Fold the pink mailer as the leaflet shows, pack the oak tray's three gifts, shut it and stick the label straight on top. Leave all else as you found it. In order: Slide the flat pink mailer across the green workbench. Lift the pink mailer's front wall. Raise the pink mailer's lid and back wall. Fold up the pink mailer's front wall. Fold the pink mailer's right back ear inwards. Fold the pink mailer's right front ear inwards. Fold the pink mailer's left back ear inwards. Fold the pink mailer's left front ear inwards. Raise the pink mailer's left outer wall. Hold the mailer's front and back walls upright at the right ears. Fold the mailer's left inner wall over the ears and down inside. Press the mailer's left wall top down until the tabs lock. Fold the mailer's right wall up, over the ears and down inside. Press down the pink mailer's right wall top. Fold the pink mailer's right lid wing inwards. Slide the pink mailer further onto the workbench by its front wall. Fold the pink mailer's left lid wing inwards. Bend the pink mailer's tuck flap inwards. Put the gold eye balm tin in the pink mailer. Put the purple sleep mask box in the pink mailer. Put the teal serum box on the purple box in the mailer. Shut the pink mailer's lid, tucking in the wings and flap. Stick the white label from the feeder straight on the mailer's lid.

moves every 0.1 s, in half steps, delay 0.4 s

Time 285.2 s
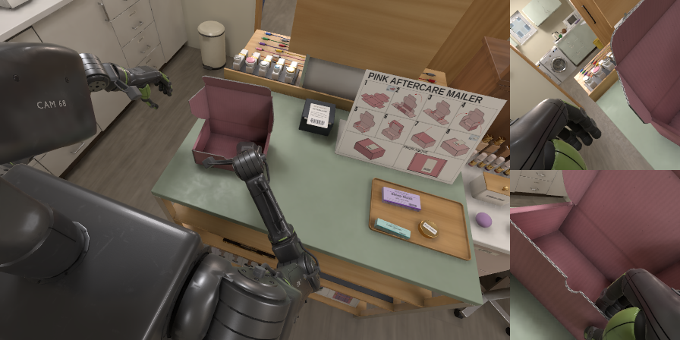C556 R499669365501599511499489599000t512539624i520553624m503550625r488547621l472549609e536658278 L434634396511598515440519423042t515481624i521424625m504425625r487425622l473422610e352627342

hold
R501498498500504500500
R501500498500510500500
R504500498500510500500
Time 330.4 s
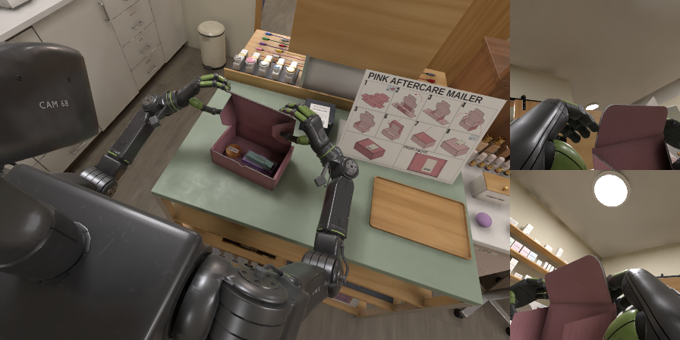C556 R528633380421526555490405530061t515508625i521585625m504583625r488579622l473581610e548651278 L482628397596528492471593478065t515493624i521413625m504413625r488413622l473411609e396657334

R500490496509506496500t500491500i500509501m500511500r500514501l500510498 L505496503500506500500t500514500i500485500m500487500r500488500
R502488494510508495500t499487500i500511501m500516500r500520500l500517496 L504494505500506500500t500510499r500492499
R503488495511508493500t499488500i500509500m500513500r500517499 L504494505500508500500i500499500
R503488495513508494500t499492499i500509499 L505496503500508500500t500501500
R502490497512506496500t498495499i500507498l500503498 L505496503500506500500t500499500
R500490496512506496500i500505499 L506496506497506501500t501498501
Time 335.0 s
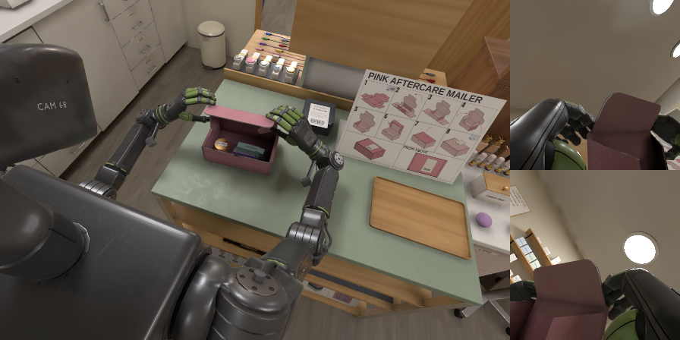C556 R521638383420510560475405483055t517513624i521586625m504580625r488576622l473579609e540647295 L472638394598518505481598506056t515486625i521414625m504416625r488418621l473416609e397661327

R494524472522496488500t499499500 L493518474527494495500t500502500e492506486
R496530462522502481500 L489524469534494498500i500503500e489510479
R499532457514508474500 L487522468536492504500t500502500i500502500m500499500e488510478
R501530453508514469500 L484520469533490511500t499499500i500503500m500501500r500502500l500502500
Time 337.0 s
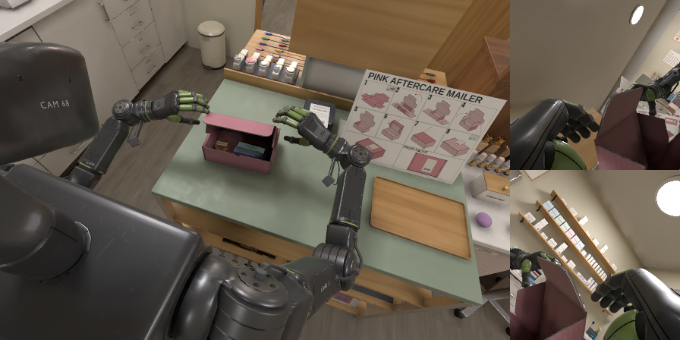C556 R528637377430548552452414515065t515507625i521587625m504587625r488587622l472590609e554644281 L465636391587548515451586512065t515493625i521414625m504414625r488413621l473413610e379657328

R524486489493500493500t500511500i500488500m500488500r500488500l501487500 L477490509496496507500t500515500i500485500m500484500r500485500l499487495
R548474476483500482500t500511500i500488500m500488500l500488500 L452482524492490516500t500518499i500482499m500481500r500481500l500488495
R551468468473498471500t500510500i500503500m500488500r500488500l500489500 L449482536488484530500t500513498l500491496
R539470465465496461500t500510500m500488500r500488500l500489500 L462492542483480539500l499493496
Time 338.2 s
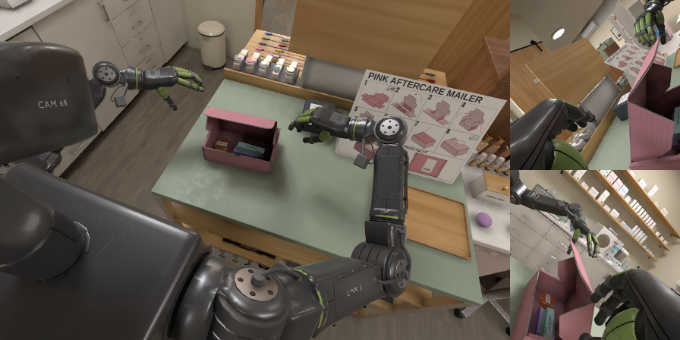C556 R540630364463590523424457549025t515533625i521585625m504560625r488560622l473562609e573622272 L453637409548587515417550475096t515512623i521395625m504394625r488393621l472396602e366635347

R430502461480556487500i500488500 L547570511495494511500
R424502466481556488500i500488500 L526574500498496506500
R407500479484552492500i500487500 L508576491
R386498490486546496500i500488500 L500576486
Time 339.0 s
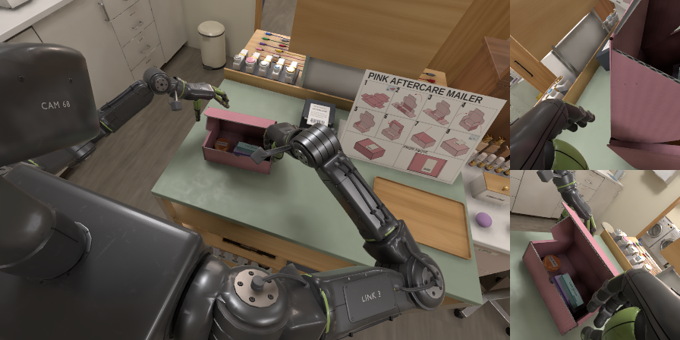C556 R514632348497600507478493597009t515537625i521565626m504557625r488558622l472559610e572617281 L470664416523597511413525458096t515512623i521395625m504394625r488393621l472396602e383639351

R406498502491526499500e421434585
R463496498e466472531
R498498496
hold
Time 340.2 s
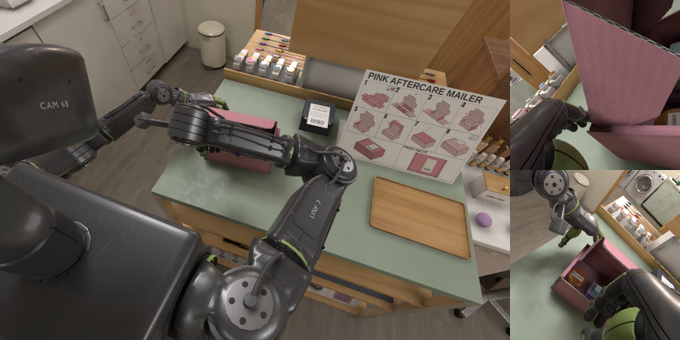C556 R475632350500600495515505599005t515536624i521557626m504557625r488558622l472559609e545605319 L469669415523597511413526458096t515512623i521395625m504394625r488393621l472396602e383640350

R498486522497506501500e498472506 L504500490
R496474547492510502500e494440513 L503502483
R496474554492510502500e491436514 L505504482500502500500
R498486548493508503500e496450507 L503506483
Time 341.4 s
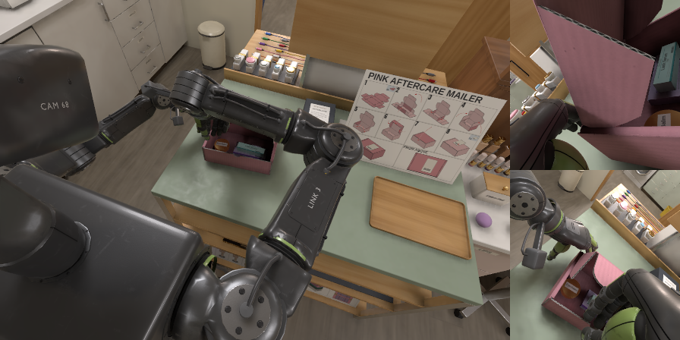C556 R475632364498599488523512597004t515536624i521557626m504555625r488558622l473559609e543593321 L470670412523597511412526459096t515512623i520395624m504394625r488393621l472396602e382642349

R503548507511500497500m500504501
R504548512513500499500m500504501
R507544516514500497500m500504501 Li501501501
R506542520515500495500
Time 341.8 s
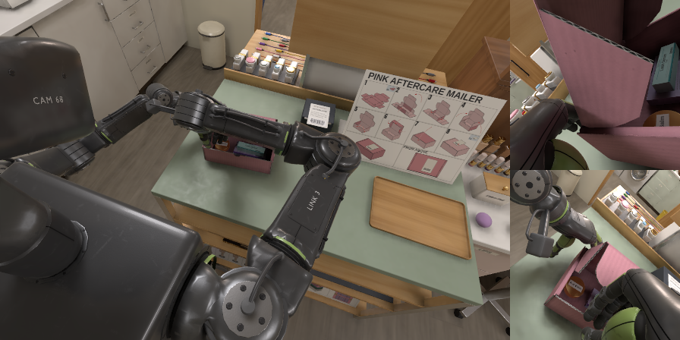C556 R475642364499600494523506597004t515536625i521557626m504555625r488558622l473559609e544598320 L470670412523597511413526459096t515512623i521393624m504394625r488393621l472396602e382641349

R507538526519500496500
R505528522518500497500e501514498
R499492490514500497500e502498501 Li501501501
R491452454510500499500m500501500e503484502
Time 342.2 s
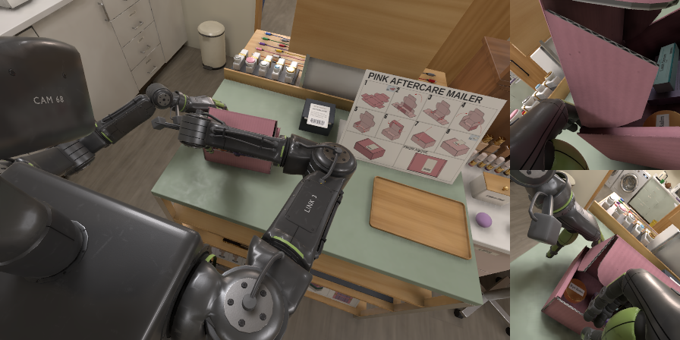C556 R476652369502600505523495597006t515536625i521557626m504558625r488558622l473559609e544604319 L470670412523597511413526459096t515512623i521394624m504394625r488393621l472396602e382641349

R488426440507500500500e501468506
R489426443e495468508
R492450464m500499500e496476507 Li501500500
Rm500498500
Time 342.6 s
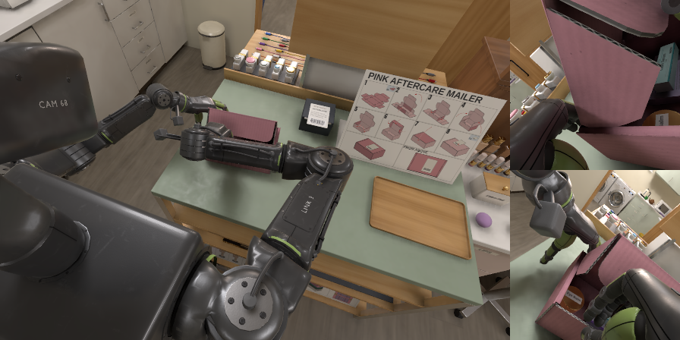C556 R476651368504599516522484596006t515536625i521557626m504559626r488558622l472559610e544604319 L470670412523597511413526459096t515512623i521394624m504394625r488393621l472396602e382641349

R500496496 Li501498499
hold
Li500497499
Li500496499
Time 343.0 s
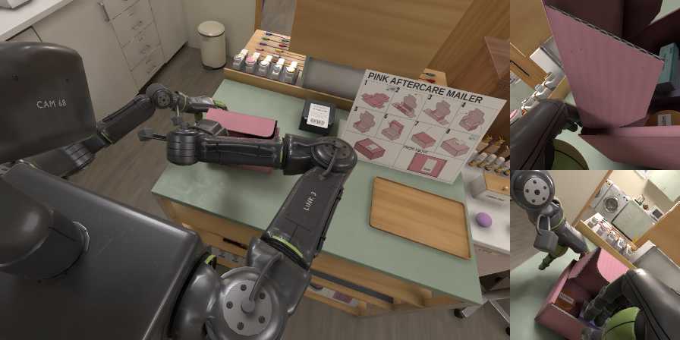C556 R474641361504598517523482596006t515536624i521557626m504558626r488558622l473559609e544600321 L470670412523597511412526459096t515512623i522396625m504394625r488393621l472396602e382642349

R500496496 L500496496i500495498
R502496494 L502496497i499499500
hold
hold
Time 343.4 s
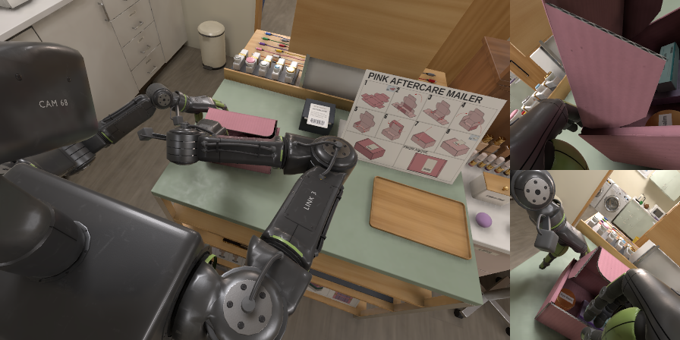C556 R475641361504598517523483596005t515536624i521557626m504557626r488558622l472559609e544600321 L470670412523597511412526459096t515512623i522395624m504394625r488393621l472396602e382642349

hold
hold
R510448511497500501500t500489500i500512500m500511500r500511500l499510500
R518408523494500501500t500482500i500517500m500516500r500518500l500517500
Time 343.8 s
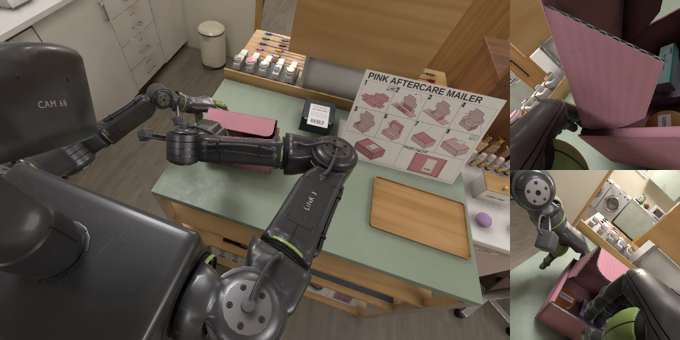C556 R475640360504598517522483596005t515536624i521557626m504557626r488558622l473559610e544599320 L470670412523597511412526459096t515512623i521396625m504394625r488393621l472396602e382642349

R515426517494500501500i500516500m500516500
Rl501509499
hold
R499498497
R500498500
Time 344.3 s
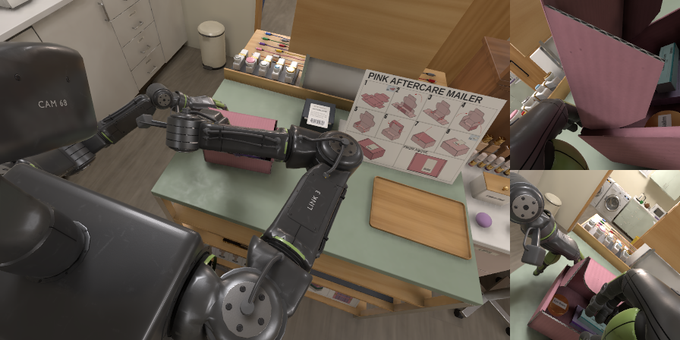C556 R477629363503599515523485596031t515524625i521570626m504570626r488571622l472572610e545593320 L470670412523597511412526459096t515512623i521396625m504394625r488393621l472396602e382642349

R507498516497498501500
R510498532
R512496541496498502500e501494498
R512496541496498502500e504492498
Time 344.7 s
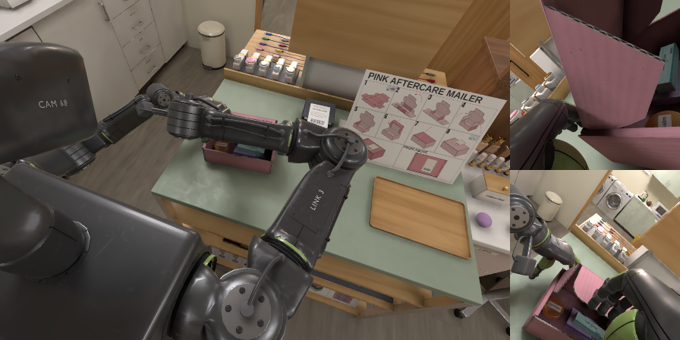C556 R477628364503599513523486596042t515518624i521575626m504575626r488576622l473578609e545593320 L470670412523597511412526459096t515512623i521396625m504394625r488393621l472396602e382642349

R514496542497498501500
R512496541497498501500
R512496541494498501500 L500498496
R512498538
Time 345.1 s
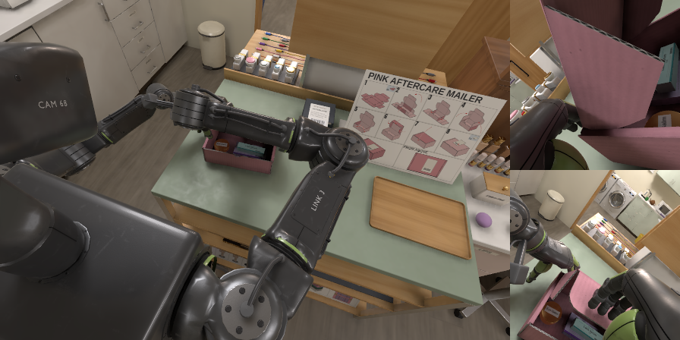C556 R479628371502599510522489597042t515518624i521575626m504576626r488576622l473578609e546592320 L470670412523597511412526459096t515512623i521396625m504394625r488393621l472396602e382642349

R510502532497500501500
R508510524
R505518510
R503526499502500501500
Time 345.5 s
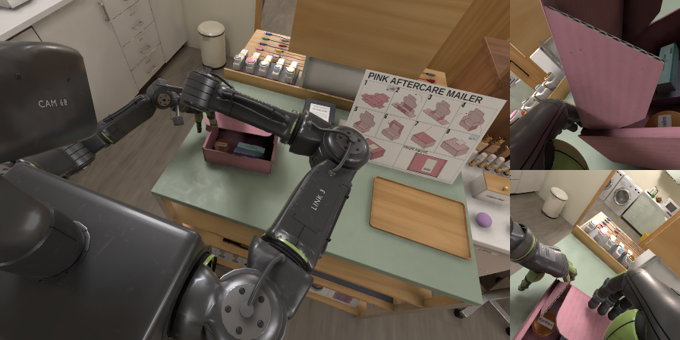C556 R481627380502600507520493598042t515518624i521575626m504576626r488576622l473578609e545592320 L470670412523597511412526459096t515512623i521396625m504394625r488393621l472396602e382642349

R500528493506500499500
R499530490510500499500t500501500
R499532487513500499500
R500532486514500497500 Li500498499
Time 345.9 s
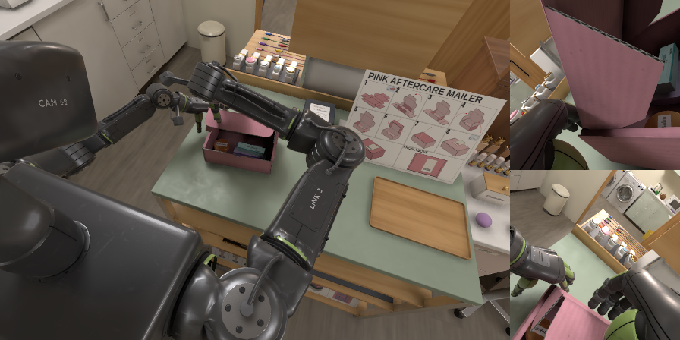C556 R483631385501600505520495598042t515518625i521575626m504576626r488576622l473578609e545594320 L470670412523597511412526459096t515512623i521396625m504394625r488393621l472396602e382642349

R500532486517500496500t500503500e507520493
R500530488519500496500t500504499e507518493 Li500497499
R501530491527500495500m500499499e505526492 L501498498
R502530494533500492500t500505499i499499499e503532492 Li501496499
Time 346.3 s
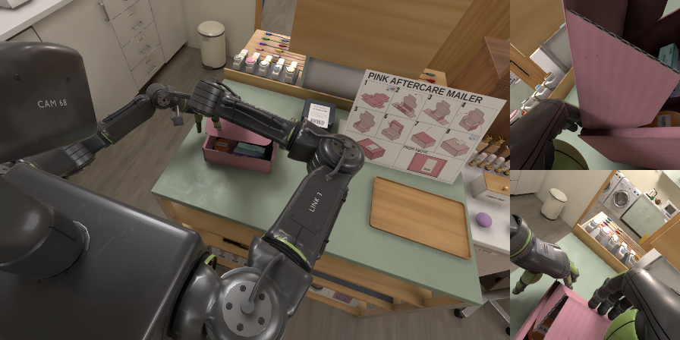C556 R482637383502599512520487597044t515516625i521575626m504576626r488576622l473578609e546599319 L470670412523597511412526459096t515512623i521396625m504394625r488393621l472396602e382642349

R500528496540500492500t500506500e501538491
R500528496543500492500t500504500i500499500r500496500l500496500e498540492
R501528491543500492500t501506499i500497500r500494500l500494500e493540493
R499528487538500493500t501506499i500496500m500499500
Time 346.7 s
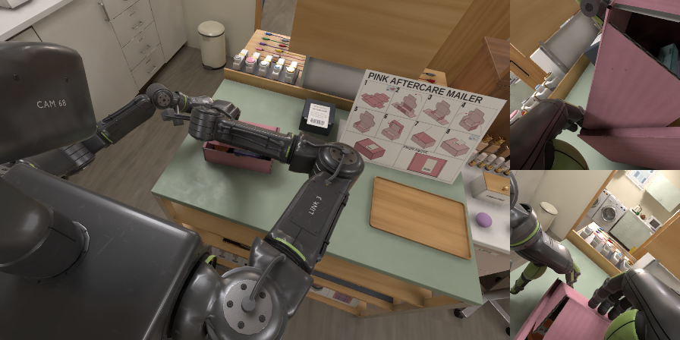C556 R482643382506596529519470594044t515516624i521576626m504575625r488576622l473578609e547604317 L470670412523597511412526459096t515512623i520393624m504394625r488393621l472396602e382642349

R496526483527500495500t500499500i500501500m500500501r500504499l500503500 Li501500500
R496528481514502497500r500503499
R497524482497502501500t500498501i500502500r500504499
R499520483481500504500
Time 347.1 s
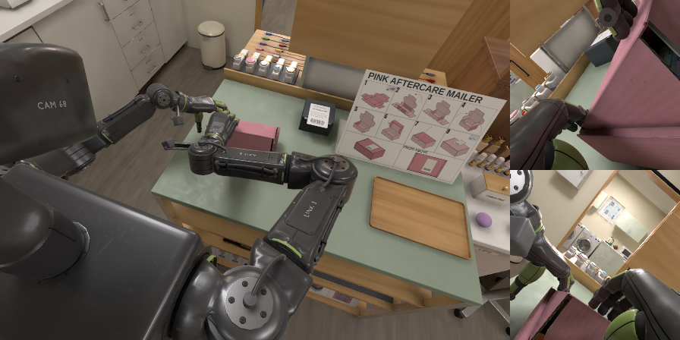C556 R482649381511582556516443581039t515520624i521573625m504575625r488572622l473573609e547612316 L470670412523597511413526459096t515512623i521393624m504394625r488393621l472396602e382642349

R500516486465500506500r500501500e507486500
R499514490457500508500t500501500e507478504
R500512493457500508500i500499500m500498499e504480505
R500518493462500507500m500497499e503488502
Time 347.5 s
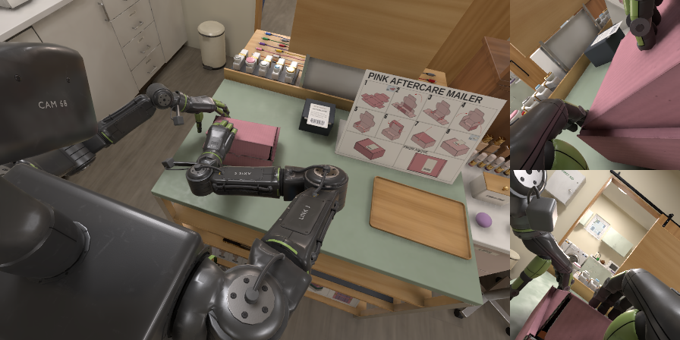C556 R481654378512579560516439578043t515518624i521576625m504576626r487576621l473577609e546616315 L470670412523597511412526459096t515512623i521394624m504394625r488393621l472396602e382642349

R499520494470500507500
R499524494477500507500m500496499 Li500499500
R500516496488500504500
hold
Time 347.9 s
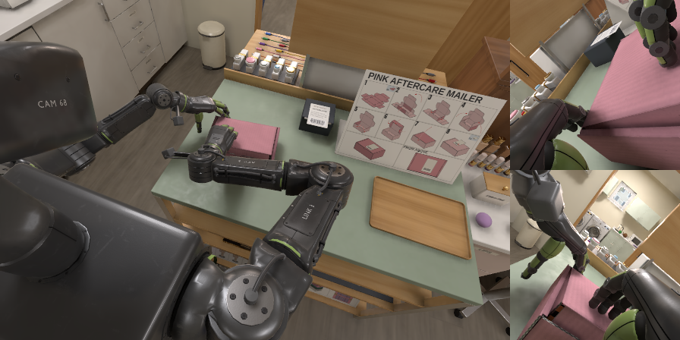C556 R481658375507594534519465592043t515518625i521576625m504577626r487576621l473577609e547612315 L470670412523597511412526459096t515512623i521395624m504394625r488393621l472396602e382641349

R502504497498500499500
hold
R502500497t500505500i500495500m500495500r500496500l500495500 L500494500t500495501i499508501m500506500r500506500l500504502
R508478498500498500500m500496501 L495476508t500489501i499516501m500512500r500513500l500508505
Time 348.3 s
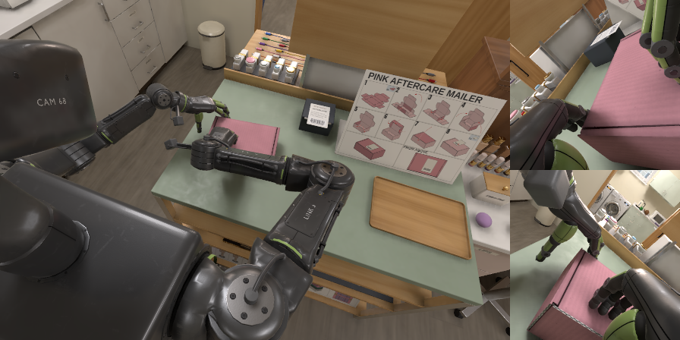C556 R480662374504598521520479596042t515518625i521576625m504576625r487576621l473577609e547613315 L470670412523597511412526459096t515512623i521394624m504394625r488393621l472396602e382641349

R518456502503496499500i500495500m500496501r500496500 L488452516t500485501i500514501m500512500r500512500
R540446511510494499500t500503499i500499500m500501500 L478430517t500487500i500512500m500512500r500512500
R563452516514490500500t501508498i500497499m500498499r500498500e561468460 L469418511t500488500i500512500m500512500r500512500l500509503
R588462522521486501500t500501500i500499500m500498500e577470438 L470412495500496500500t500488500i500511500m500512500r499512500l500520503
R605468528523482501500t500498500 L479414477500488500500t500488500i500512500m500512500r499512500
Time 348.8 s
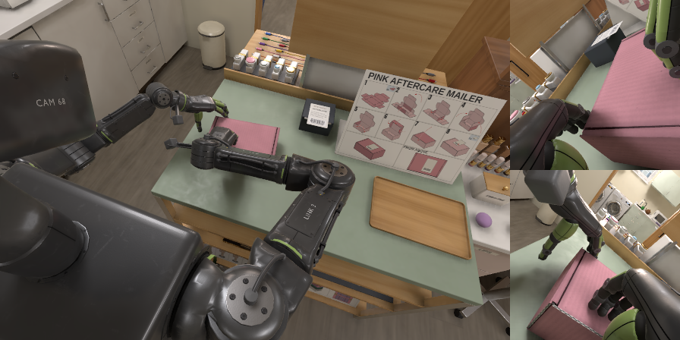C556 R481659375504598521518479596034t515522625i521571625m504572625r487573621l473573609e549610315 L469667413523597511412526459084t515504624i521407625m504403625r488403621l472402605e382639350

R613472531526480500500t499496501 L499430450500478500500t500489500i500512500m500512500r500512500l500513500
R615470532526480500500 L517446428500470500500t500491500i500512500m500512500r500512500l500511500
R616474530526480500500e552488414 L521464421499472502500t500491500i500513500m500512500r500512500l500512500
R615474532526482500500e538492425 L517476432499482502500t500490500i500506500m500512500r500512500l500510500
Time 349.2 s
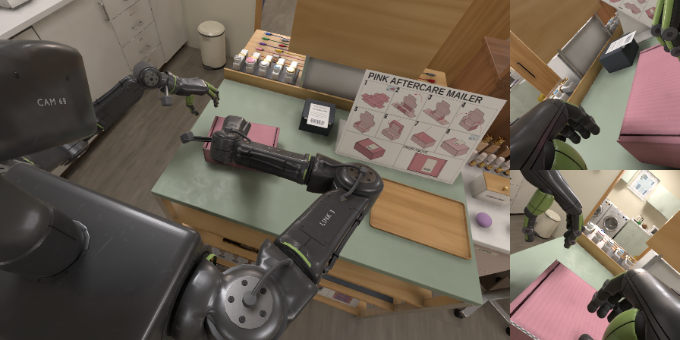C556 R496650380502595532510468594028t515527624i521569625m504570625r488570621l473572609e564604302 L463650415523597512413526457053t515488624i521421626m504418625r487418621l472419609e377634353

R612478533526482500500e526500441 L495490464497506505500t500489500i500506500m500505500r500505500
R606484531528486501500 L470500495495528508500t500496500m500505500r500504500
R596502525529496499500 L447506521494544510500t500496500
R585518518532508499500 L443504530493548507500t500497499i500502499m500502499
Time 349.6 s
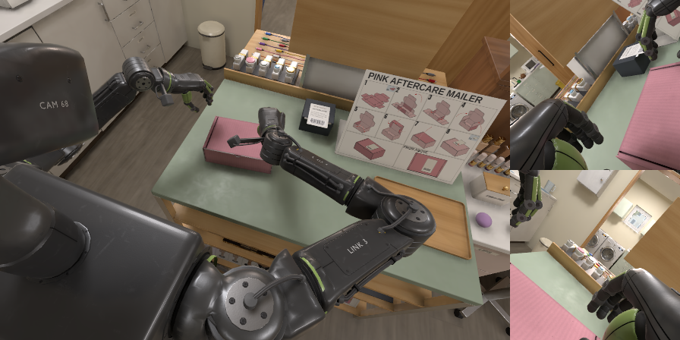C556 R521644387496587549497451587031t515523624i521570625m504570625r488570621l473572609e575602284 L466640401520597516423525441025t515476625i521437626m504433626r487434622l472434609e376635352

R570538509530520498500e469620466 L461502520495534504500t501492498i500504499m500503499
R558550501529530499500e450632471 Lt500499500i500499500m500501500
R548550499529532499500e432634476
R540550497526530500500e419628482 L499498497m500499500
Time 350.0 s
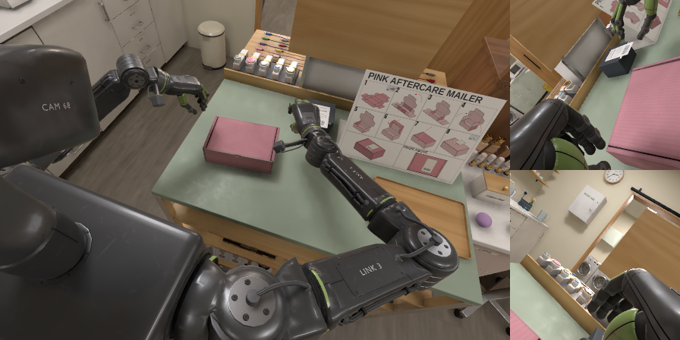C556 R543643395493575565491434575031t515523624i521570625m504570625r488570621l473572609e576613274 L459640400516598509411518459013t515468625i521441626m504440626r487439622l472437609e370629353

R534544498523528501500e407616491 L498498499
R533544500522528502500e407594501
R523532498516520501500e436556504
R507512497
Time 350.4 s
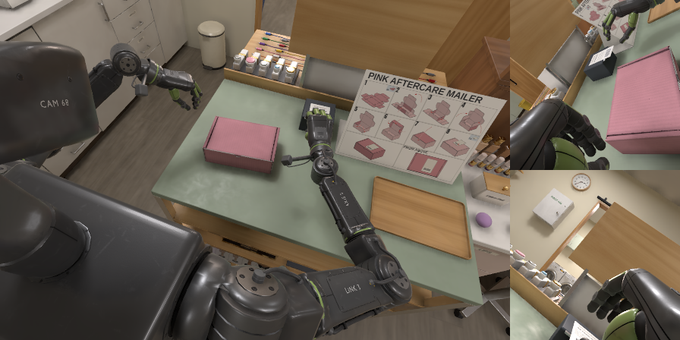C556 R556652396508561579503420561031t515523624i521570625m504570625r488570621l473572609e564639268 L456641402516599505407517468009t515465624i521441625m504441625r487440622l472437609e370629353

hold
hold
hold
hold
